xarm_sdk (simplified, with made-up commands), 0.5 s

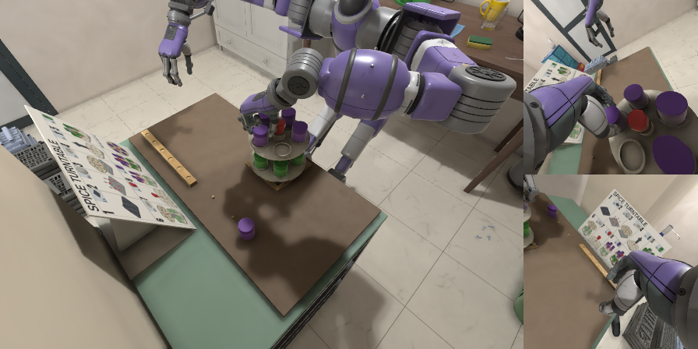R 523 -288 204, 0 0 -100, 93 37 0, 50, tips 15 15 125, 24 79 126, 6 79 125, -10 40 66. L 505 44 182, 0 0 -100, -33 94 0, 34, tips 14 -22 124, 24 -70 125, 6 -70 125, -10 -43 55. Base. Camera 845 431 652, -41 -47 -79, -73 68 -3
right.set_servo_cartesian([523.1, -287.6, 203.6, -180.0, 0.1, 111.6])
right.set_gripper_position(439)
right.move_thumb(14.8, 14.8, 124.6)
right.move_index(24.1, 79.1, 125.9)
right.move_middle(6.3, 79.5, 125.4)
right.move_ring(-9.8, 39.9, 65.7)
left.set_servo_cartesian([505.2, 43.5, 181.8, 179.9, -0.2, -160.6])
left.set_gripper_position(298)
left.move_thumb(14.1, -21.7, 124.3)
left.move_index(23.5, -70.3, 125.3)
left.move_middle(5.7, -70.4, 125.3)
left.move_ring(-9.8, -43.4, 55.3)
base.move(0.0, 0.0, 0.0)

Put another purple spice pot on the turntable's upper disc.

right.set_servo_cartesian([523.1, -287.6, 203.6, -180.0, 0.0, 111.6])
right.set_gripper_position(440)
right.move_thumb(14.9, 14.9, 124.6)
right.move_index(24.1, 78.8, 126.0)
right.move_middle(6.3, 79.0, 125.4)
right.move_ring(-9.8, 40.3, 65.4)
left.set_servo_cartesian([505.3, 43.5, 181.9, 179.9, -0.1, -160.5])
left.set_gripper_position(357)
left.move_thumb(13.8, -17.7, 124.5)
left.move_index(23.8, -74.5, 125.5)
left.move_middle(5.7, -74.6, 125.5)
left.move_ring(-9.8, -43.0, 55.6)
base.move(-0.2, 0.2, 0.0)
